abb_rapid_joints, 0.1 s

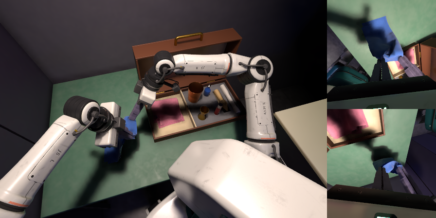R joints 124 30 -101 92 -47 66 8, 462 10 1008, 6 54 -84, -78 55 30, 2. L joints 144 29 -118 99 -36 74 111, 399 63 1005, 1 -27 -96, 82 -55 16, 3. Torso joints 207. Base. Camera 123 88 1584, 44 -29 -85, -56 -83 -1
T_ROB_R: MoveAbsJ [124.2,30.0,-101.2,91.7,-47.0,65.6,7.7], vmax, fine, tool0;
T_ROB_R: g_MoveTo 2.2;
T_ROB_L: MoveAbsJ [144.2,29.2,-118.4,99.1,-36.0,74.1,110.5], vmax, fine, tool0;
T_ROB_L: g_MoveTo 3.4;
Set_torso [207.1];
Set_base [0.0,0.0,0.0];

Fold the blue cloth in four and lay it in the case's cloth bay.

T_ROB_R: MoveAbsJ [129.1,30.0,-100.1,89.9,-42.9,69.8,17.2], vmax, fine, tool0;
T_ROB_R: g_MoveTo 0.0;
T_ROB_L: MoveAbsJ [145.7,30.8,-113.9,95.9,-35.2,79.9,102.8], vmax, fine, tool0;
T_ROB_L: g_MoveTo 0.0;
